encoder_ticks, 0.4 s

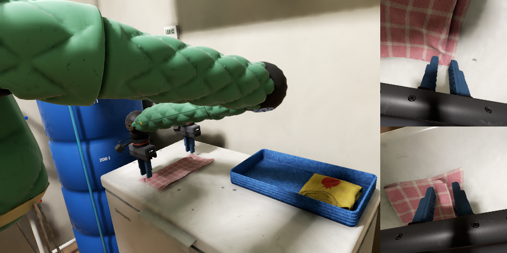R joints 76 13 -108 107 -111 75 -81, 559 154 33, 0 0 -100, 0 100 0, 29. L joints 83 35 -111 89 -97 65 -123, 817 164 34, 0 0 -100, 0 100 0, 19. Torso joints 834. Base. Camera 53 -635 504, 66 68 -31, 69 -72 -10
2911,2191,822,3262,788,2899,1128,29,2992,2442,789,3066,947,2791,651,19,834,0,0,2048

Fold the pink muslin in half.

2910,2191,821,3261,787,2898,1128,29,2990,2442,788,3065,946,2789,651,19,834,0,0,2048
